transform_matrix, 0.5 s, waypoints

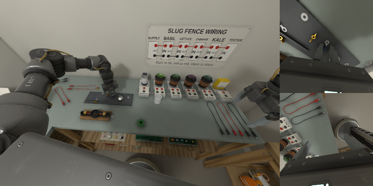R 428 -355 271, 0 0 -100, -100 -7 0, 110. L 561 360 29, 0 0 -100, 64 -76 0, 20. Base. Camera 126 19 616, 64 16 -75, 24 -97 0
right matrix: 0.069 -0.998 0.000 0.428 -0.998 -0.069 0.004 -0.355 -0.004 0.000 -1.000 0.271; gripper: 0.110
left matrix: 0.765 0.644 -0.001 0.561 0.644 -0.765 0.001 0.360 0.000 -0.001 -1.000 0.029; gripper: 0.020
base: 0.000 0.000 0.000

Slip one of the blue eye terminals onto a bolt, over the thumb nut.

right matrix: 0.068 -0.998 0.003 0.428 -0.998 -0.068 -0.001 -0.355 0.001 -0.003 -1.000 0.271
left matrix: 0.765 0.644 0.001 0.561 0.644 -0.765 0.000 0.360 0.001 0.001 -1.000 0.020; gripper: 0.000
base: 0.000 0.000 0.001
